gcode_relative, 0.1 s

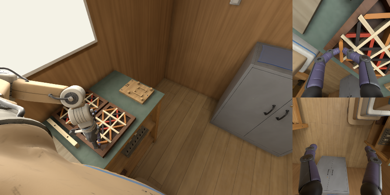R 263 -375 343, 0 0 -100, 0 100 0, 126, tips 0 -74 146, 0 74 147. L 180 377 54, -3 -5 -100, 73 68 -5, 3, tips 0 10 145, 0 -10 146. Base. Head 31 49. Camera 81 41 691, 56 34 -75, 52 -85 0

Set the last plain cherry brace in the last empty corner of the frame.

T2 G91 G1 X0.2 Y-0.5 Z-1.4 A0.1 B-0.2 C0.2 S0.0
